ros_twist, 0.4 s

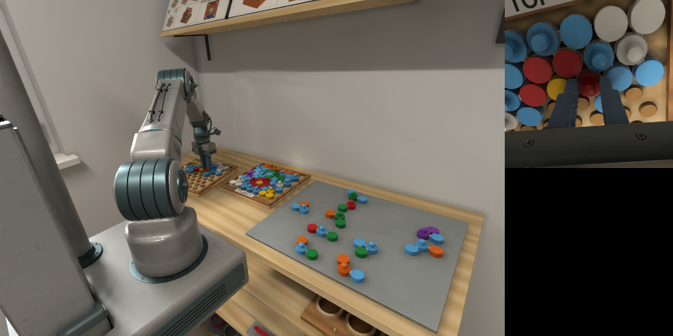R 512 481 43, 0 0 -100, 9 -100 0, 22. Base. Camera -123 -471 524, 63 66 -41, 69 -72 -9

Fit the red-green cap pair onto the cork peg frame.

twist: {linear: {x: 0.001, y: -0.005, z: 0.049}, angular: {x: 0.00, y: 0.00, z: 0.00}}
gripper: {position: 0.028}
cmd_vel: {linear: {x: 0.000, y: 0.000}, angular: {z: 0.000}}
